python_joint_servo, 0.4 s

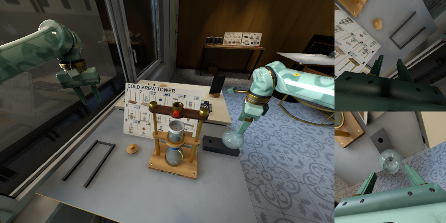R joints 115 27 -103 72 -111 104 113, 622 -178 190, -1 0 -100, 98 -21 -1, 79. L joints 125 73 -93 99 149 -134 -66, 478 431 283, 0 0 -100, -60 80 0, 38. Torso joints 211. Base. Head 17 39. Camera 206 26 535, 74 23 -63, 30 -95 0
right.servo_j([2.000, 0.463, -1.791, 1.251, -1.933, 1.814, 1.970])
right.gripper.move(0.079)
left.servo_j([2.182, 1.274, -1.624, 1.729, 2.595, -2.340, -1.154])
left.gripper.move(0.038)
torso.move(0.211)
base.move(0.000, 0.000, 0.000)
head.move(0.302, 0.682)

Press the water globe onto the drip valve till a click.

right.servo_j([1.974, 0.469, -1.796, 1.254, -1.945, 1.789, 1.977])
head.move(0.302, 0.685)
